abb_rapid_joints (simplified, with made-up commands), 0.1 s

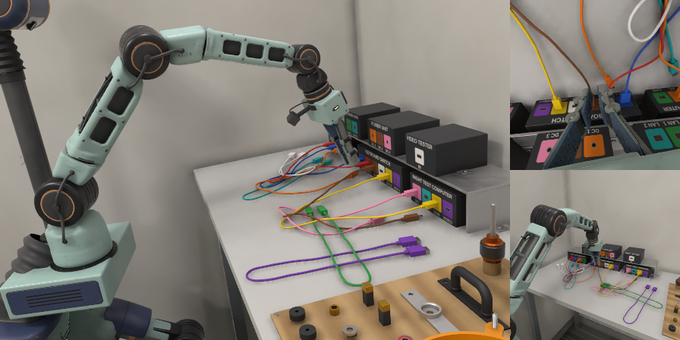R joints 3 35 24 75 -14 51 -2, 683 152 69, 35 13 -93, -39 92 -2, 13. Torso joints 145. Base. Camera 464 -976 444, -2 95 -32, 99 -3 -14
MoveAbsJ [3.2,34.5,24.0,75.2,-14.5,51.2,-1.8], v10, fine, tool0;
g_MoveTo 12.9;
Set_torso [144.8];
Set_base [0.0,0.0,0.0];

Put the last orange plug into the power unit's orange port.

MoveAbsJ [2.6,38.2,25.4,68.0,-14.5,62.7,-8.0], v300, fine, tool0;
Set_base [0.2,0.0,0.0];
